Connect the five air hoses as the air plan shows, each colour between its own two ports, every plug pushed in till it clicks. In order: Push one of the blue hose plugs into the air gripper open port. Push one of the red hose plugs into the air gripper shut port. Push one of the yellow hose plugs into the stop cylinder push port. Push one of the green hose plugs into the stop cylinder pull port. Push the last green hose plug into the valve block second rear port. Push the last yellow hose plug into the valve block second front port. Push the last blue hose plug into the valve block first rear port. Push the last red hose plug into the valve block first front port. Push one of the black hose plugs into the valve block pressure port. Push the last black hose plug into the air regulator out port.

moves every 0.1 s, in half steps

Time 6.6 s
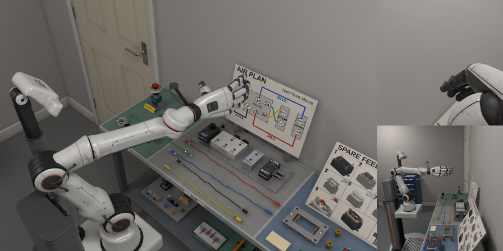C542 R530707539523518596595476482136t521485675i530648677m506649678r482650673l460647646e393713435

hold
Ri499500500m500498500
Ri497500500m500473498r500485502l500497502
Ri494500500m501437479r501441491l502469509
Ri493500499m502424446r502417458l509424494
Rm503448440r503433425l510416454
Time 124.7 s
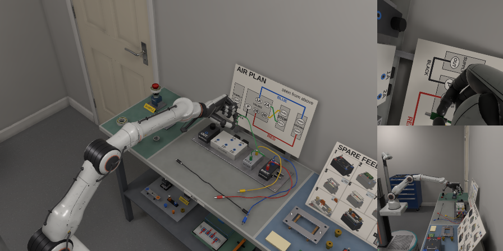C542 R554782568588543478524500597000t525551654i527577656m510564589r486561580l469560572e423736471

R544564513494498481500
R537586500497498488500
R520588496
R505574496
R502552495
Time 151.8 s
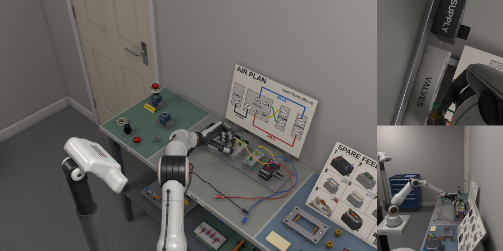C542 R553814561590537478524500597000t524552654i526578657m510564589r486561579l469559572e485734452

hold
Rt501505498i501494497
R500498496t501500500i501500500
R500496496t500499500i500501500
Rt500498500i500502500
R501498497t500498500i500502500
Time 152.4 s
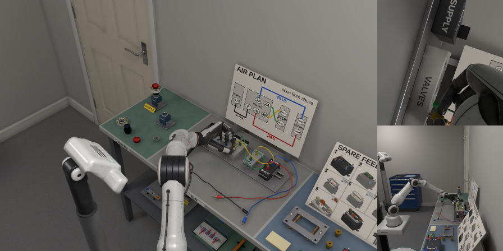C542 R553814561590537478524500597000t524550655i526580657m510564589r486561579l469559572e485734452

Rt500497500i500502500
R503490497t500496500i499506500m500499506r500497504l501498504
R509478494t501498500m500499508r500495505
R510478494t501507500i500495500m499499515r500497513l501497512
R507488495t500507500i500495500m499499511
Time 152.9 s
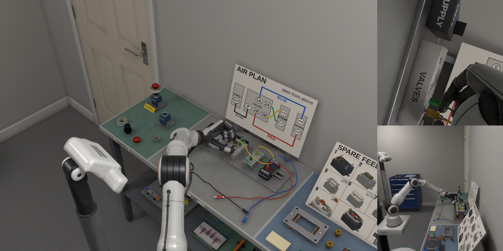C542 R554811560590537478524500597003t524548655i526584657m509562599r486556587l469556578e486733451

Rt500506500i500494499
Rt500499500i500498499
Rt501505497i501493496m500500499r500500498l501500498
Rt502511494i503487493m500500496r500500496l501500496
Rt502516492i503484491m500500495r500500496
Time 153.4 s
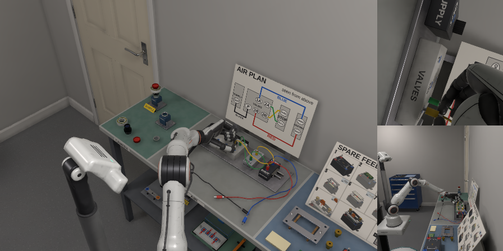C542 R554811560590537478524500597000t525554654i526578656m509561603r486557591l470556583e486733451

Rt502516492i503484491m500500495r500500496l501501496
R500500496t502517492i504483491m500500495r500500496l501501496
R500506494m500500496r500501496
R500510494m500500496r500501496l500501497
R499516492i504482490m500500496r500501496l500501497
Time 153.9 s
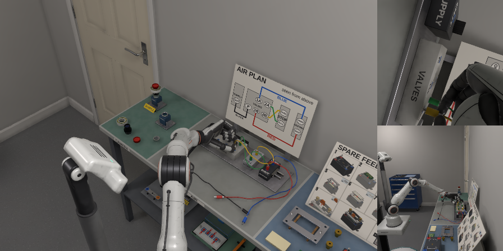C542 R554811560590537478524499597000t525555653i526578656m509561595r486557585l470557577e486733451

R499520492m500500496r500501496l500501497
R499524492m500501496l500501497
R501522491r499502498
R501520491m500502498r499502498l500501498
R501516491
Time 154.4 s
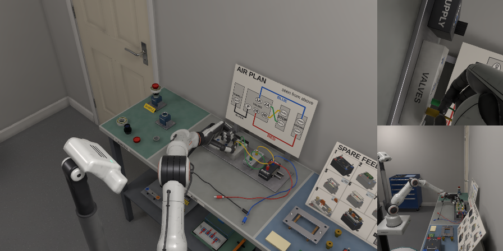C542 R554813560590538479524498597000t524555653i526578656m509563589r486560580l469559572e486733451

R500508494r500502499
R500500496
R501492497
R501488497
hold
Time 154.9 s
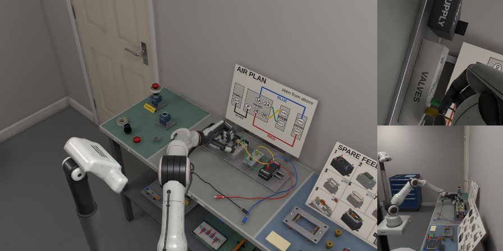C542 R554812560590537478524500597000t526555654i526578656m509564589r486561579l469559572e486733451

hold
Rt502517491
R499490498
Rt501515492i503485491m500500501r499500501l500500501
Rt499504497i501496496m500500503r500497504l501500504
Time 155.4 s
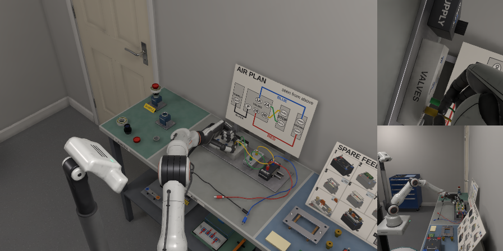C542 R554812560590537478524500597000t526555654i526578656m509564590r486560581l469559574e486733451

Rt498491501i499509499m500498509r500499507l501497510
Rt498487503i498513500m500498514r500498508l501498506
R499498496t499487503i498514501l500499503
Rt500494500i499506501m499500507r500500503l500500502
Rr500500503
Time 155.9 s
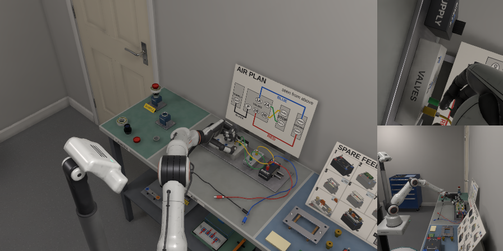C542 R554811560590537478524500597014t524541655i524592656m509561605r486558590l469557582e486732451

Rt500501499r500500503l500500502
R491494499i500499500r500500503l501500502
R475486503r500499502
R460470507r500499502l501499501
R454456508l500499501
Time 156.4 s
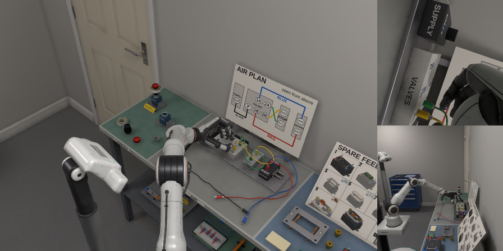C542 R548807562590537478524500597013t524542655i524592657m508561605r486557594l470556584e484732451

R457442495498498505500m500501500
R468432474493492516500
R484428455490486523500
R502442439488484529500
R513460435487484531500
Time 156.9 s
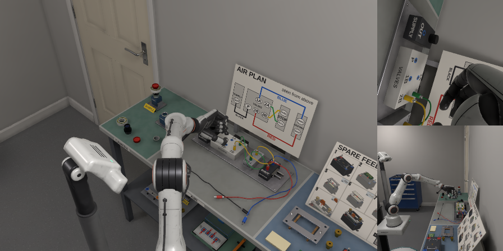C542 R542791553585550484512511599013t524542655i524592657m509562605r486557594l469556584e483718435

R517472433487484533500
R516480431487484533500
R516484431487482533500
R516488431485482534500
R517490433485484534500
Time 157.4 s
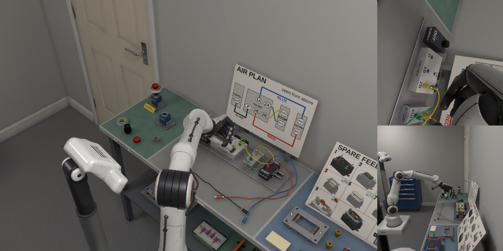C542 R545788535570571491489524597013t524542655i524592657m509562605r486557594l469556584e488708413

R517492435485484534500
R517494433485484534500
R517496433485484534500
R517496435485484534500
R518496437485484534500
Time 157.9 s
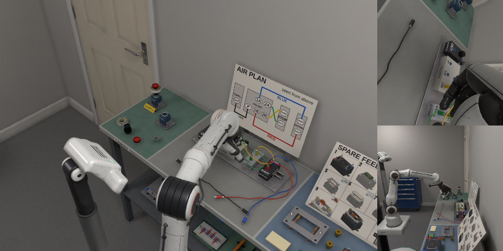C542 R548788518549587491465529589013t524542655i524592657m509562605r486557594l469556584e490706403

R518496437485484534500
R519498434485484534500
R520498436485484534500
R518500437485482532500
R516500438483482533500
